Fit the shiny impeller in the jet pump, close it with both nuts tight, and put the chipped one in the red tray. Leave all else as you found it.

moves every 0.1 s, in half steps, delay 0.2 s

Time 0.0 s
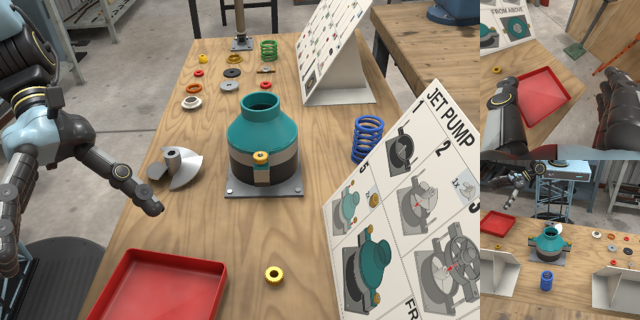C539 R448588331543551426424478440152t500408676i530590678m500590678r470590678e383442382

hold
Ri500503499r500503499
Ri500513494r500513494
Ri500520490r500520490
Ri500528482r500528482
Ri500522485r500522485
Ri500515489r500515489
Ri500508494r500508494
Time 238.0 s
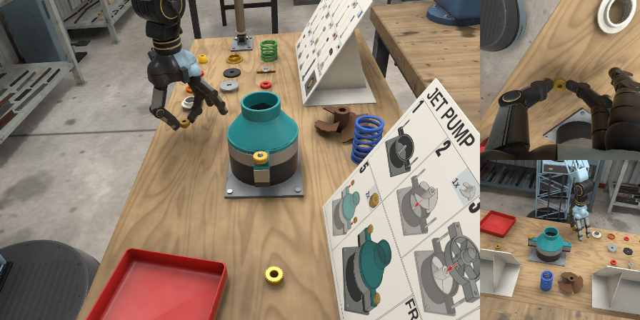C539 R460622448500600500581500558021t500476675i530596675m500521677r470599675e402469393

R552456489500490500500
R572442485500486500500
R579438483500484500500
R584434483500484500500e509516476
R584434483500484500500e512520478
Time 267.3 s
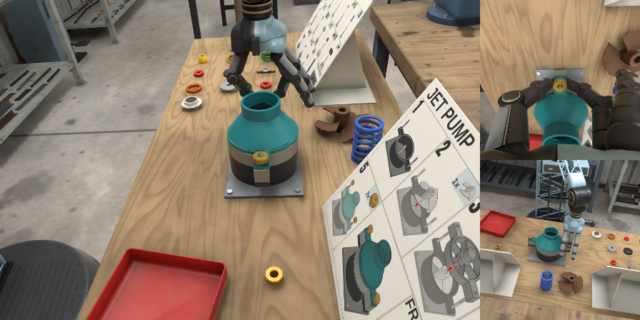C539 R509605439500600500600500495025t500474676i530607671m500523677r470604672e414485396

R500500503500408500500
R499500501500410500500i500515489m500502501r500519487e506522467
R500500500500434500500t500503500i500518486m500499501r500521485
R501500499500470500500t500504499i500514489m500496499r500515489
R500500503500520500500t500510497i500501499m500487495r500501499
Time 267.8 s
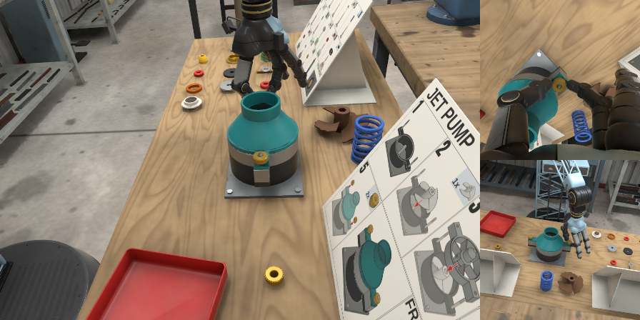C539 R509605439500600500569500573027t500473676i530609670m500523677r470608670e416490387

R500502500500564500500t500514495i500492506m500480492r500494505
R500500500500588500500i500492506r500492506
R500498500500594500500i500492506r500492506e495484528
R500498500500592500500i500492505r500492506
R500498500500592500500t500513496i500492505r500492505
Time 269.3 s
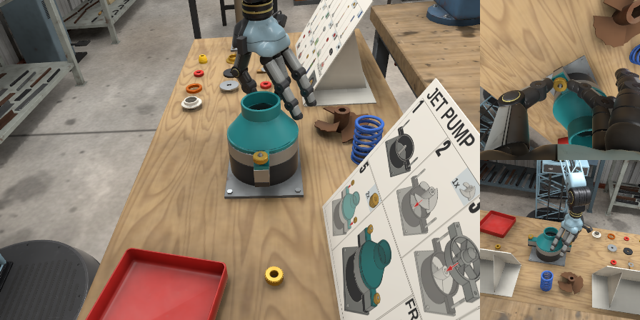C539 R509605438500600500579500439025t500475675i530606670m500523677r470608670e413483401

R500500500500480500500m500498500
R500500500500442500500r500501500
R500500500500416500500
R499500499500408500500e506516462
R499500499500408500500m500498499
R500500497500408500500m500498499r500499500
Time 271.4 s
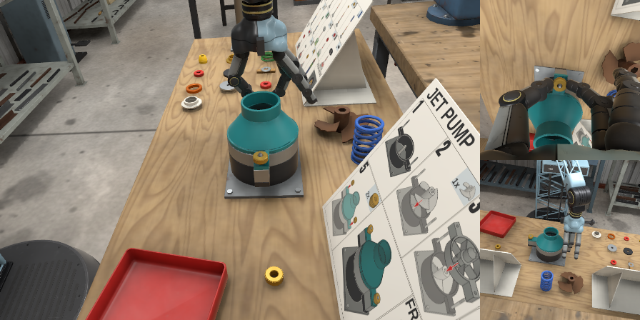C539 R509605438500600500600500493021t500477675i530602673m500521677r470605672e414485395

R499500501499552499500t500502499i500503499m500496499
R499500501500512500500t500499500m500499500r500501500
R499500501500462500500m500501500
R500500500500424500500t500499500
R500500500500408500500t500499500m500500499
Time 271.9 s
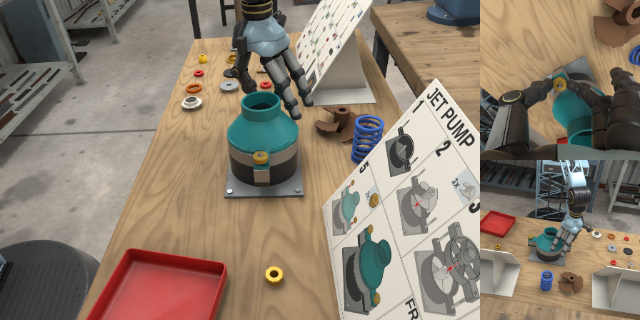C539 R509605438500600500580500441023t500476675i530600674m500522677r470604672e413483401

R500500500500406500500t500499500r500501499e507518460
R500500500500408500500t500499500
R500500497501408501500r500503498
R500500500501408501500m500499500
R500500500500408500500
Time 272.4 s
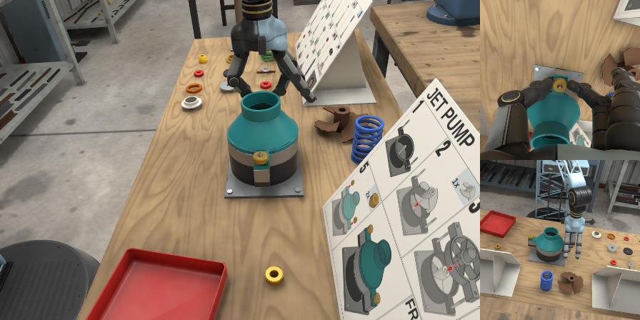C539 R509605438500600500599500516026t500474675i530600674m500523677r470603673e415486393

R500500500500412500500t500499501i500524483m500502502r500520485e506522467
R500500500500442500500m500499501r500520484
R501500499t500504499i500519486m500496499r500516487
R499500501500528500500t500511497i500500499m500486495r500503497
R499500501500570500500t500516495i500492506m500479492r500497502
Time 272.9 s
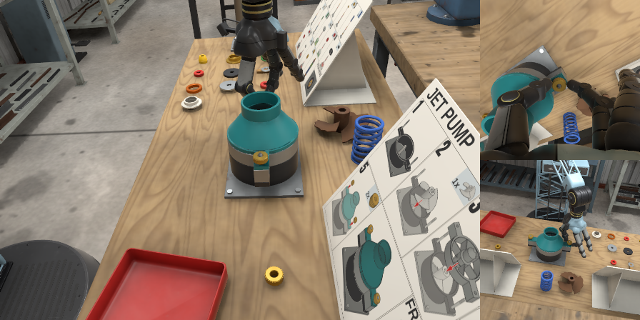C539 R509605438500600500560500580028t500473676i530617664m500524678r470617664e416491385

R500500500500590500500m500481493r500494505
R500498500500594500500i500492506m500481493r500495504e494482530
R500498500500592500500i500492505m500482494r500497502
R500498500500592500500t500512496i500492505m500484494r500497502
R500498500500592500500t500511497i500492505m500484495e494484530
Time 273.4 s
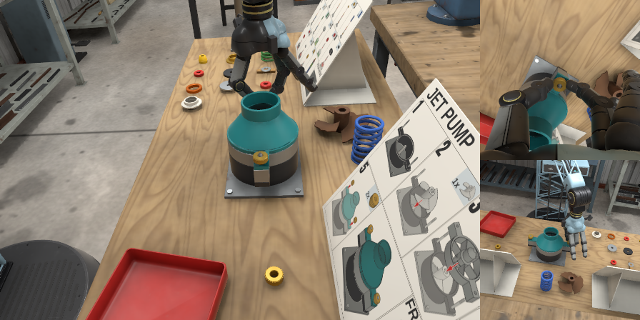C539 R509605438500600500594500534021t500476675i530614665m500520677r470612668e415488391

R500500500500592500500t500510497i500492505m500486495r500497502
R500500500500590500500t500508497i500493504m500488496
R499498501499566499500t500504499i500499500m500494499r500499500
R499498501500530500500t500500499i500505497m500499500r500502499
R499498501500480500500t500499500m500500499e502504489
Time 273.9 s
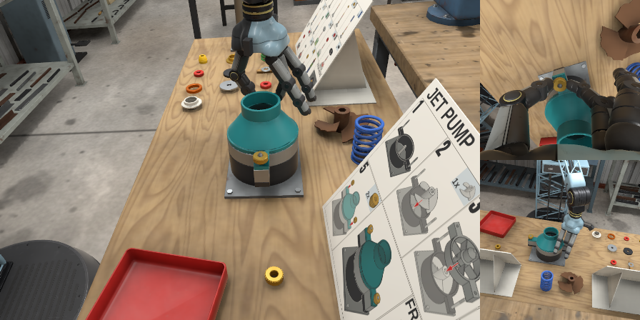C539 R509605438500600500587500451021t500476676i530602673m500521677r470608671e413483400

R500500500500436500500m500500499
R500500500500414500500t500499500m500500499
R500500500500408500500t500498500
R500500500500406500500e507520463
R499500499500408500500
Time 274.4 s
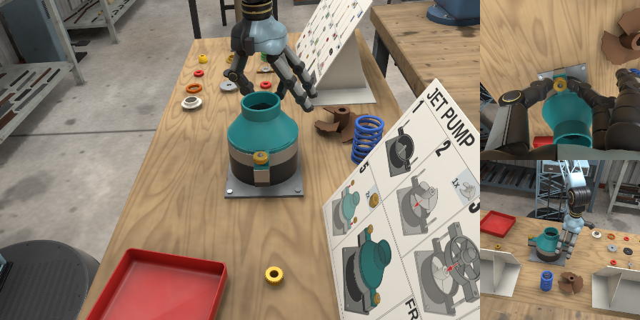C539 R509605438500600500597500474025t500475676i530607670m500523677r470610669e414484397

R500500500500408500500
R500498503500408500500m500501500
R500500500500408500500m500500501e507522466
R500502497500428500500t500503500i500518487m500499501r500515488
R500502497500464500500t500502499m500499500
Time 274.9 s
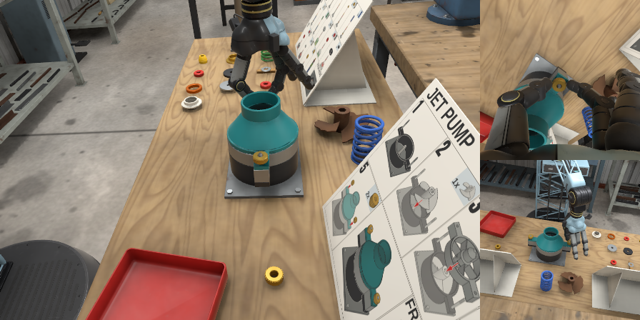C539 R509605439500600500582500557026t500473676i530607670m500523677r470610669e415489389

R500500503500510500500t500507498i500510493m500492497r500510492
R500500500500556500500t500512496i500495504m500484494r500499501
R500500500500584500500t500514495m500481493r500492506
R499498501500592500500i500492506r500491507e495484528
R500498500500592500500t500513496i500492506r500492506
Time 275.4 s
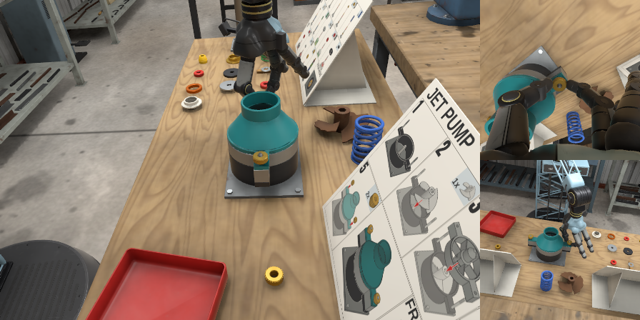C539 R509605438500600500572500569022t500475675i530620661m500521677r470622660e416490387

R500498500500592500500i500492505r500492505
R499498501500592500500i500492505m500482493r500492505
R500498500500592500500i500493504r500492505e497486530
R500498500500592500500i500492504r500492505
R500498500500578500500t500507498i500496502m500489497r500496502
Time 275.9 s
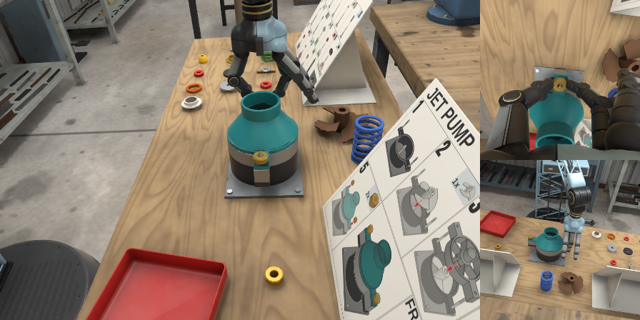C539 R509605438500600500599500490021t500477675i530607670m500521677r470608669e414485396

R499498501500546500500t500501500i500502499m500498500r500503498
R500498500500516500500t500499500i500505497m500500499
Rm500500499r500505497
Rt500499499m500500499
hold
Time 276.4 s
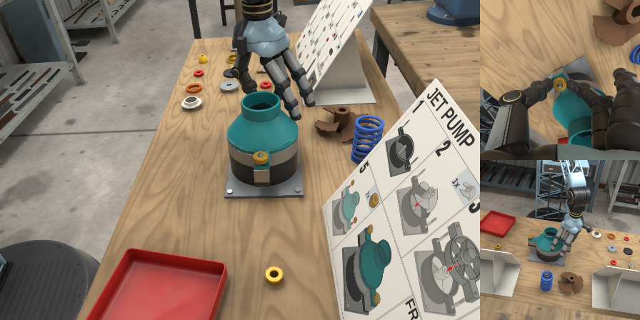C539 R509605438500600500579500439023t500476676i530604672m500522677r470605671e413483401

Ri500501500
R500500500500486500500
R499500501500450500500
R499500501500420500500e506514467
R499500499500408500500
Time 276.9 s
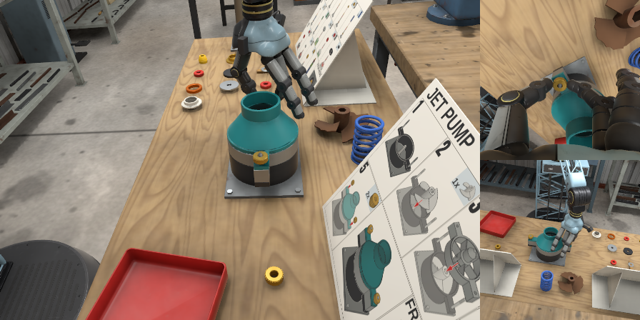C539 R509605438500600500584500446025t500474675i530607670m500523677r470607670e413483401

R501500499500408500500
R500500500500408500500
R500500500501408501500e507520466
R499500499501408501500
R500500500500408500500e507522466
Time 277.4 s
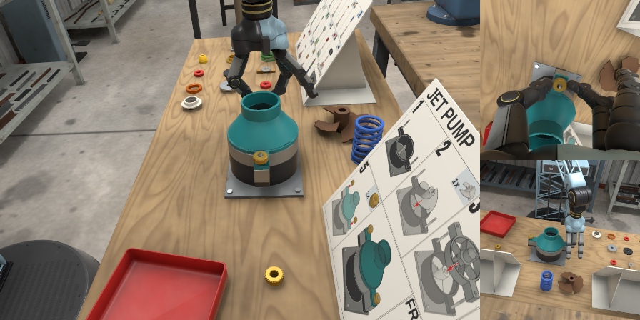C539 R509605439500600500596500528025t500474675i530607670m500523677r470607670e415486393

R500500503500418500500t500498501i500518487m500501501r500517487
R501500499500450500500t500502500i500516488m500497500r500516488
R501500499500488500500t500508498i500507494m500489497r500508495
R500502500500538500500t500514496i500497502m500481493r500492506
R500500500500576500500i500493505m500482493r500492506
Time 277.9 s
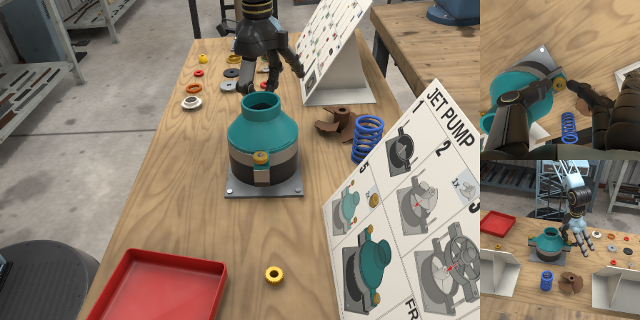C539 R509605438500600500559500581025t500474675i530621661m500522677r470621660e416491385

R499498501500592500500t500513496i500496503m500482494r500492506e494482527
R500500500500594500500i500498502r500492505
R500500500500592500500i500499500r500492505
R499498501500592500500m500481493r500492505
R499500501500592500500i500498501m500482493r500492505e494484533
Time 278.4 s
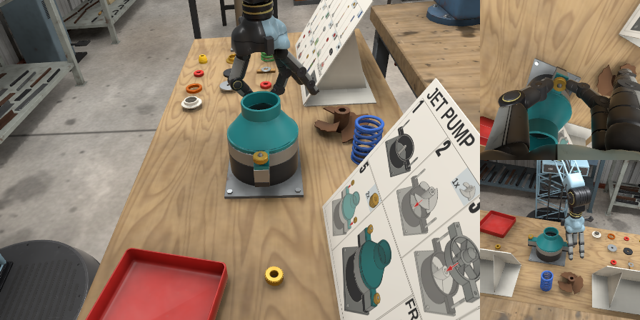C539 R509605438500600500598500522021t500476675i530609670m500520677r470609669e415488391

R500500500499592501500t500511497i500494504m500483494r500492504
R500500500499588501500t500508497i500494503m500487495r500496502
R499498501499558499500t500503499i500499501m500495499r500502499
Rt500500499i500504497m500500501r500506497
R499500501500472500500t500499500m500501500e504506481
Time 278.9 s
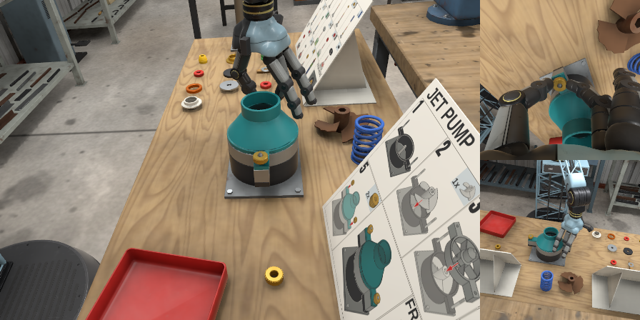C539 R509605438500600500582500443021t500476675i530602673m500521677r470599674e413483400

R500500500501430501500
R500500500501410501500t500499500m500500499
R500500500500406500500t500499500
R500500500500406500500t500499500
R500500497500408500500e507520463
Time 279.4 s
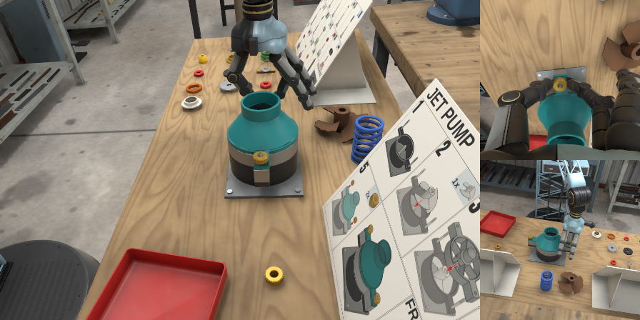C539 R509605439500600500599500486025t500475675i530608670m500523677r470605672e414485396

R501500499500408500500
R500500500500408500500
R499500501500410500500t500499501i500512492m500501501r500513491
R500500500501436501500i500517487m500498501r500520485
R500500500501472501500t500502499i500513490m500497499r500517488
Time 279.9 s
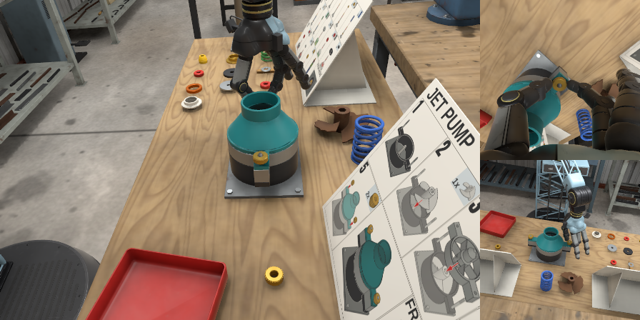C539 R509605438500600499574500567026t500474675i530608670m500523677r470605672e416489388

R500502500500518500500t500508497i500503497m500489496r500504497e500500500
R499500501500562500500t500514496i500497502m500481493r500492506
R500498500500588500500t500515496i500494504m500480493r500492506
R500498500500594500500t500513496i500495504r500492506
R500498500499594499500i500497502r500492505e494482530
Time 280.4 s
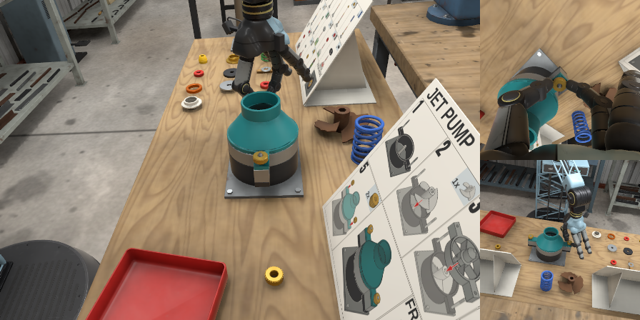C539 R509605438500600500580500560021t500476675i530615665m500520677r470617663e416490387

R500500500500592500500t500512496i500499501m500483493r500492505
R500498500500592500500t500510497m500485495r500492505
R499498501500592500500t500509497i500497502m500486495r500492505
R499500501499592501500i500498501m500487495r500492505
R500498500500572500500t500504499i500499500m500493498r500498501e496490524
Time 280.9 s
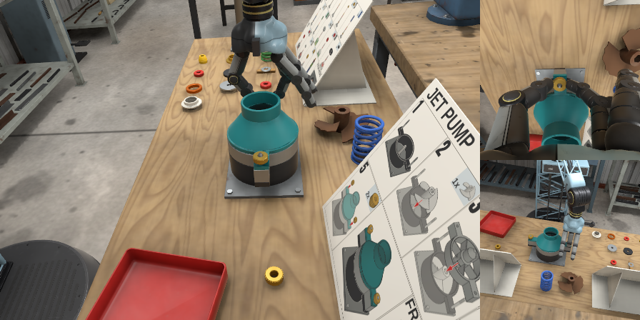C539 R509605438500600500597500477021t500476675i530610669m500520677r470606671e414485395

R499498501500538500500t500499500i500502499m500499500r500505497
R497500500500490500500m500500499
R499500501500444500500t500499500m500500499
R500500500500416500500t500499500
R500500500500408500500t500498500m500500499e507518463
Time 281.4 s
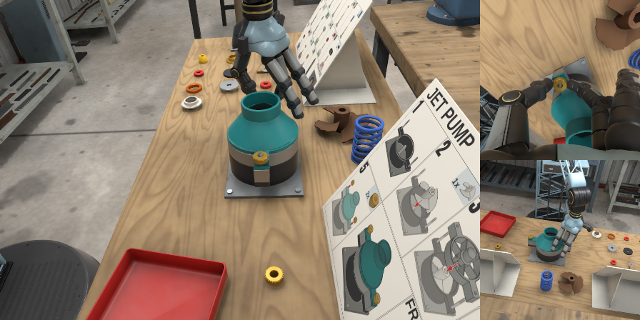C539 R509605438500600500586500448025t500475676i530610669m500523678r470606671e413483400

R500500500500406500500t500499500
R500500497500408500500
R500500500500408500500m500500501
R499500501500408500500e507522466
R500500500500408500500
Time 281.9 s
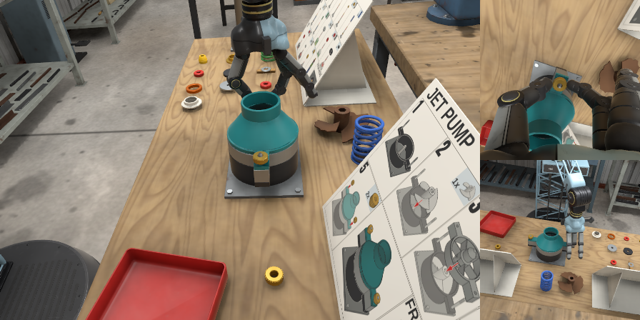C539 R509605438500600500595500531026t500474676i530610669m500523677r470607670e415487392

R501500499501422501500t500499500i500515488r500518487
R500500500501456501500t500501500m500499500
R500500500500500500500t500505499i500511491m500492498r500511492
R500500500500548500500t500511497i500499500m500485495r500498501
R500500500500580500500t500514495i500493506m500480492r500492506e496484524
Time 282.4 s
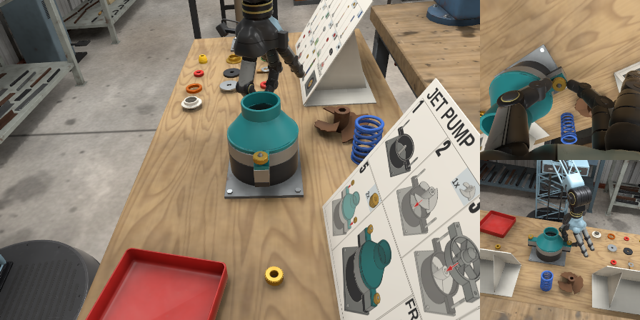C539 R509605438500600500559500581026t500473676i530621660m500523678r470622659e416492385

R500500500500592500500i500492506r500492506
R500498500500592500500t500513496i500492506m500482494r500492506
R499498501500592500500t500512496i500492506r500492505e495482531
R499498499499592501500i500492505m500483494r500492505
R499498499499592501500t500510497i500492505m500484494r500492505
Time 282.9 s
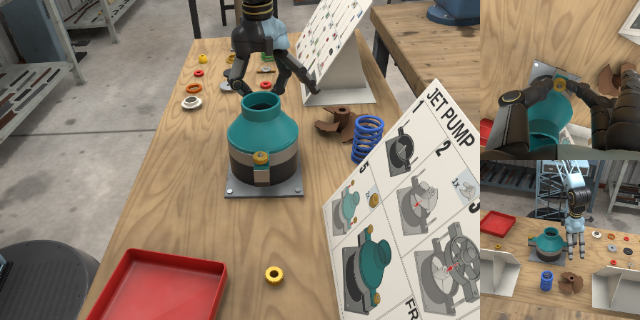C539 R509605438500600500598500519021t500476675i530613666m500520677r470612667e415487391

R500500500499594499500t500509497m500485494r500492505e494484533
R500498500499586499500t500506498m500490496r500495503
R499498499500552500500t500502499i500502499m500497499r500502499
R497500497500520500500t500499500i500503498m500499500r500505497
Rm500499500
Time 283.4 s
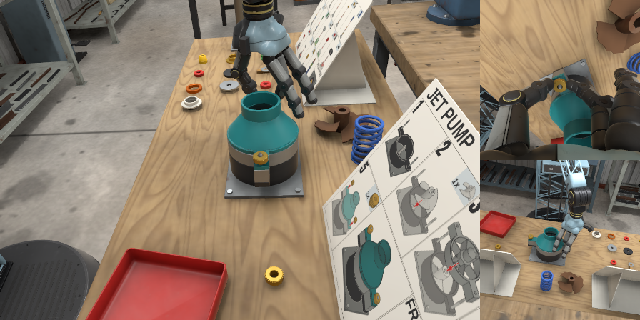C539 R509605439500600500582500442021t500477675i530605672m500521677r470602673e413483400

Rt500499500m500500499r500503498
Rt500499500m500501500
Rt500498500
R500500500500492500500
R500500500500458500500
R500500500500424500500t500501500
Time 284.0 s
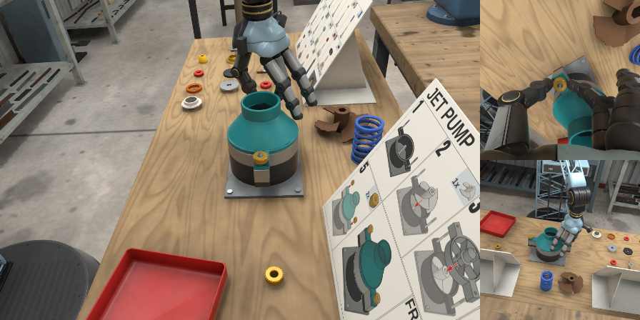C539 R509605438500600500579500439026t500475675i530608670m500524678r470607670e413483401

R499500499500410500500t500501500e506516464
R500498500500408500500
R500498500500408500500t500499500i500508494m500501500r500508494
R500500500501408501500i500509494r500509494
R500500500501408501500e509522464
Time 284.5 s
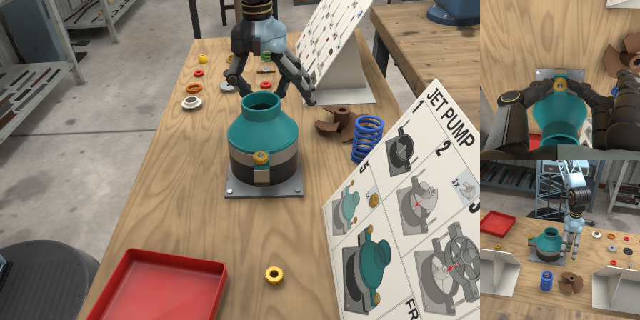C539 R509605438500600500600500498026t500474675i530608670m500524678r470608670e414486394

R500500500500408500500i500506496r500506496
R500500500500412500500t500500501i500509493m500499500r500509493
R500500500500442500500t500504501m500496500
Rt500502500i500504496m500495499r500504496
R499500501500530500500t500508497i500499501m500487496r500498501e499498504
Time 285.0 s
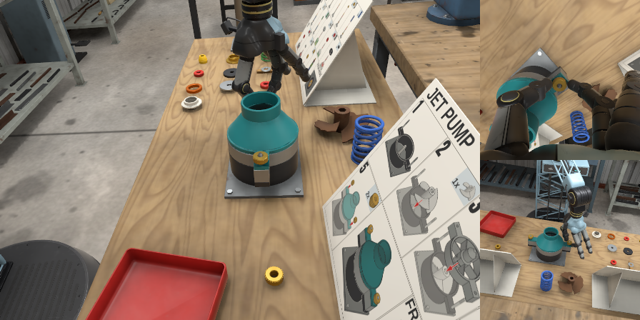C539 R509605438500600500567500575028t500473675i530620661m500525678r470619662e416491386

R500500500500570500500t500511496i500495504m500483494r500493506
R500500500500590500500i500492506r500492506
R500498500500594500500t500512496i500491507m500482493r500492506
R501500499500594500500i500492506r500492506e495482528
R501500496500592500500i500492505m500483494r500492505
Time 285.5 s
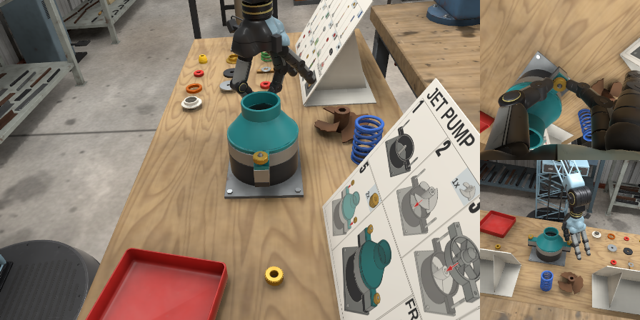C539 R509605439500600500587500550021t500476675i530617663m500520677r470618662e415489389

R500498497500592500500t500511496i500495503m500484494r500492505
R498498496497594500500t500510497i500496503r500492505e494484533
R498500493499592501500t500508497i500495503m500486495r500493504
R497500492499566501500t500503499i500497501m500493498r500499501
R497500494500528500500t500499500i500501499m500499500r500504497
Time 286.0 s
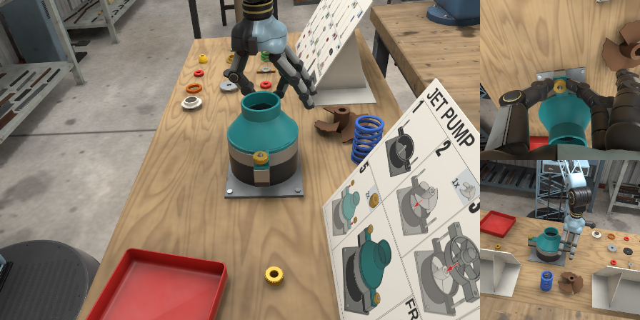C539 R509605439500600500594500467020t500477675i530608670m500521678r470606670e414484398

Rt500499500m500500499r500505497
Rt500499500m500500499
R499500499t500499500
Rt500498500m500501500
Rt500494500i500503498m500505500r500503498
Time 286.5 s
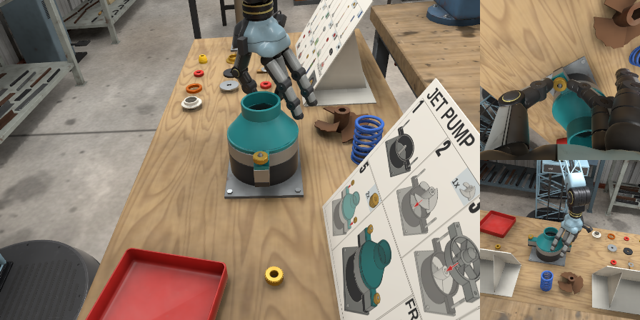C539 R509605438500600501580500440024t500475675i530607670m500523678r470608670e413483400

Rt500493500i500510493m500507500r500510493
Rt500495500i500513491m500505500r500513491
Ri500512491r500512491
Ri500508493r500507494
Rr500503497
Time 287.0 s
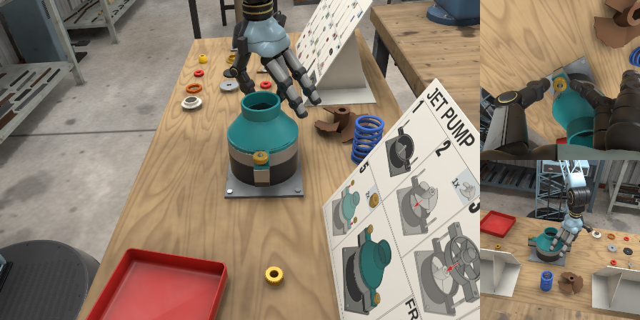C539 R509605438500600500581500441037t500469675i530618663m500529678r470619662e413483400

Ri500504496r500505496
Ri500505496r500505496
Rt500498500m500502500r500505496
R500478500500502500500t500495500m500505500r500501499
R501448501500504500500i500501499
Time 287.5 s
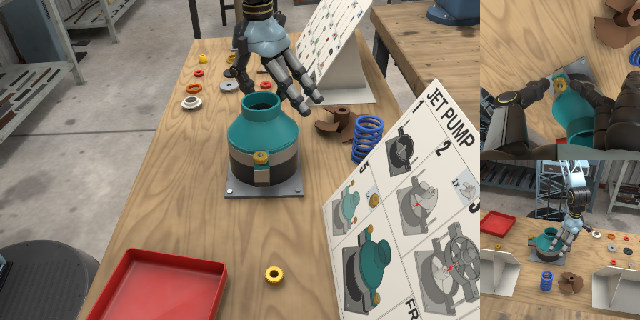C539 R509605438500600500581500441037t500469675i530622659m500529678r470624658e413483400

R511446502504512496500
R526470502508524491500
R537494502511532491500
R538502506511534488500
R537504507511534486500
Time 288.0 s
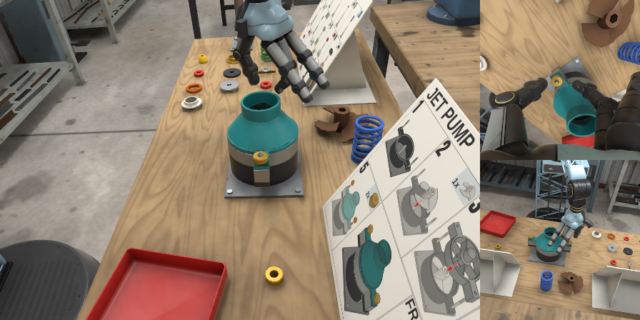C539 R513596439504600504572500431047t500464675i530625657m500534678r470624657e411479400

R536502506511534486500
R537504505509534484500e499500501
R537506507509534484500e499498507
R536508506507534484500e499496518
R536508506505532483500
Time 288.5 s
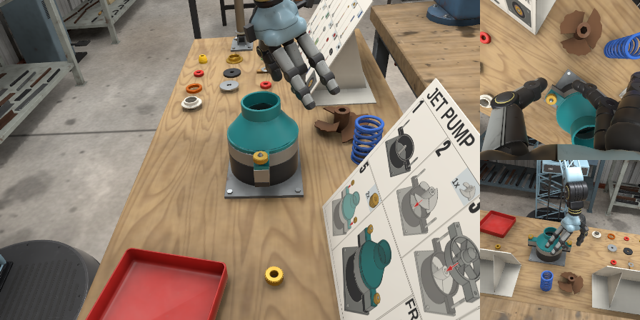C539 R523597441518598510547500412047t500464675i530625657m500534678r470624657e411480401

R534510507505532483500
R534510507504534481500
R536510506502534483500
R534510507501534482500
R536510506498534482500
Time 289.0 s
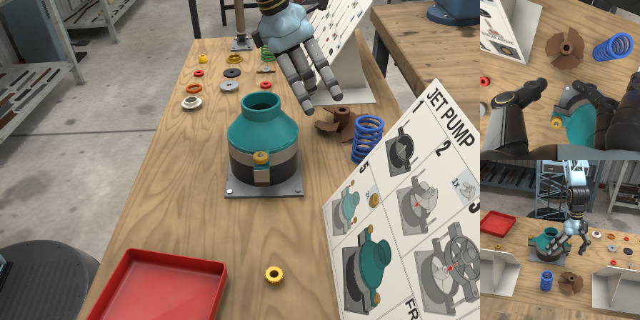C539 R533600442535593507518501402047t500464675i530625657m500534678r470624657e411480409

R536510509498534482500
R536512509498534482500
R536514506495534482500
R536514509494534483500
R536514512494534483500
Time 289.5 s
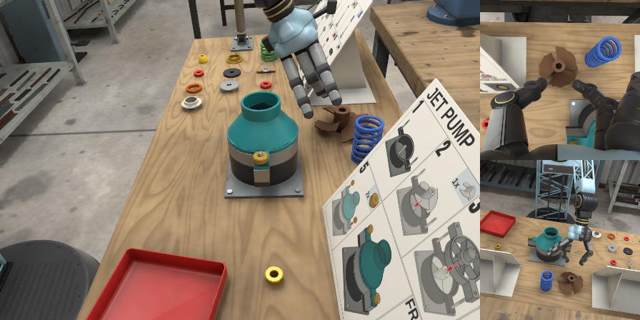C539 R543603444549587494486501401047t500464675i530625657m500534678r470624657e412483427

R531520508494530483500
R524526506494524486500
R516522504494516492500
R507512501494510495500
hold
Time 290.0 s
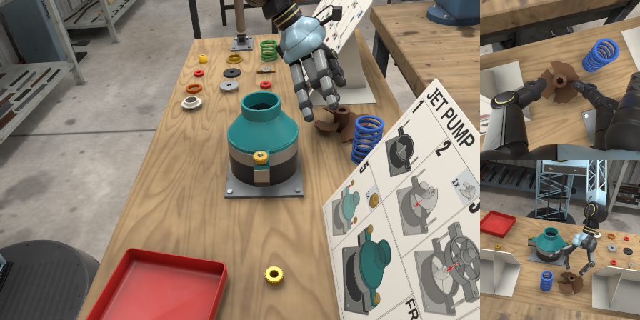C539 R551608446555580478461501408047t500464675i530625657m500534678r470624657e413495450

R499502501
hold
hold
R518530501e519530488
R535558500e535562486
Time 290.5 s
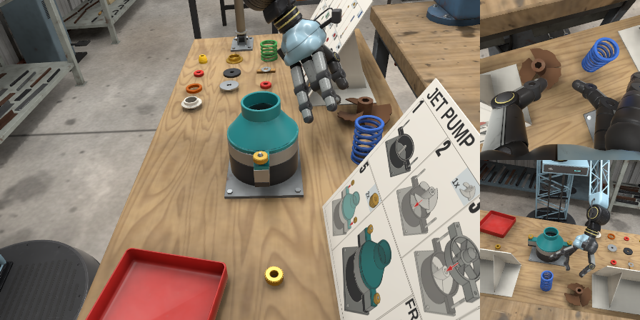C539 R552609446556579474459500409047t500464675i530625657m500534678r470624657e413498455

R532566498e531562493
R513546501e516538501
R501520501e504516504
Re500504503
R500500500
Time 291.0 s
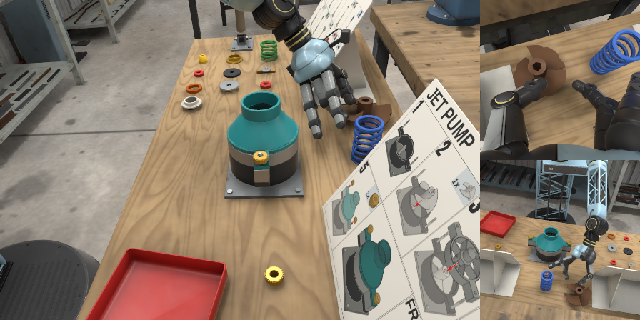C539 R557621446556579474458500409047t500464675i530625657m500534678r470624657e419509453

Rt500501500m500499500
Rt500504500m500496500
Rt500508500m500492500
Rt500500501m500499500
Rt500508498i500497502m500488497r500498502
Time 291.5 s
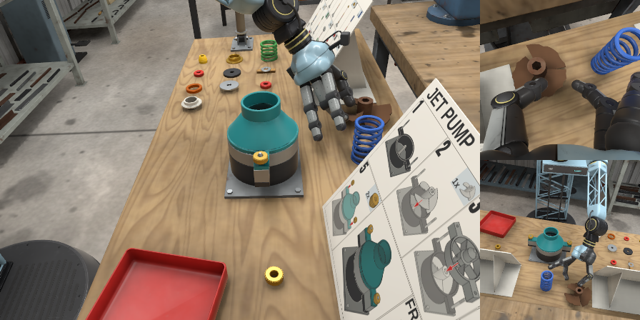C539 R557621446556579474459500409043t500465675i530625657m500532678r470624657e419510453

Rt500501500i500500499m500500501r500500499
Rt500504500i500501499m500497501
Rt500503501m500500502
Rt500501501m500499500r500503497
Rt500512496i500496504m500480493r500502498
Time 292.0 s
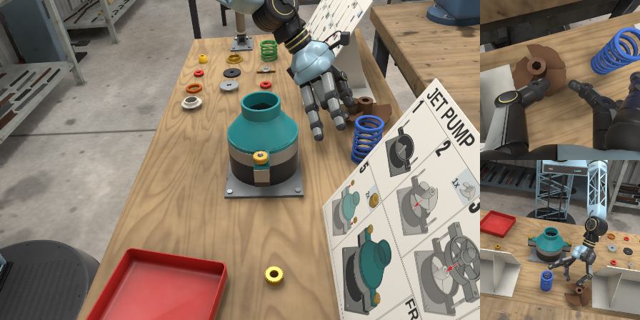C539 R557621446556579474459500409032t500471675i530624657m500526678r470621660e419510453

Rt500501500i500500501m500499500r500505496
R500496500t500504499i500499501m500494499r500504496
R500490500t500497502i500501499m500509503
R500480500i500501499r500505496
R500470500i500503497
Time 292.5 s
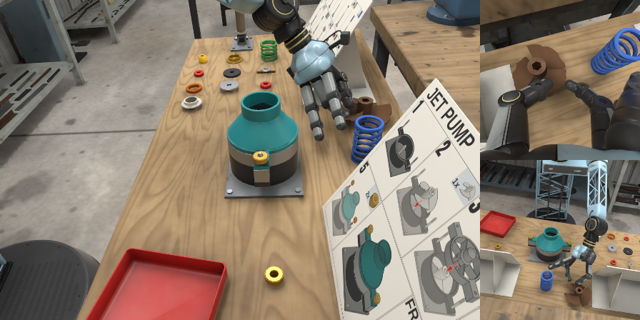C539 R558621446556579474459500409019t500476675i530623659m500518677r470620661e419510453

R500462500r500505496
R499460499r500504496
R500474500r500502498
R500490500
hold
